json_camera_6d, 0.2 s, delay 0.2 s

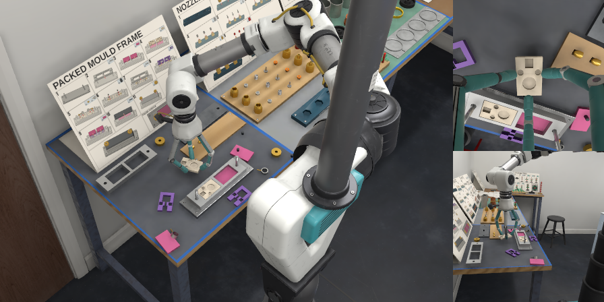R -97 40 1697, 6 65 76, 77 -51 37, 42, tips 0 -26 199, 25 14 199, -23 13 199. Base. Camera 2182, 1 -63 -78
{"arm": {"position": [-0.097, 0.040, 1.697], "rotation": [-0.629, -0.563, 0.536, 0.775, -0.510, 0.374], "gripper": 0.042, "thumb": [0.000, -0.026, 0.199], "index": [0.025, 0.014, 0.199], "middle": [-0.023, 0.013, 0.199]}, "base": [0.000, 0.000, 0.000]}

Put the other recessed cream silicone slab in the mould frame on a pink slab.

{"arm": {"position": [-0.066, 0.044, 1.683], "rotation": [0.046, -0.703, 0.709, 0.997, -0.006, -0.071], "gripper": 0.027, "thumb": [0.000, -0.021, 0.198], "index": [0.017, 0.008, 0.197], "middle": [-0.017, 0.010, 0.197]}, "base": [0.000, 0.000, 0.000]}
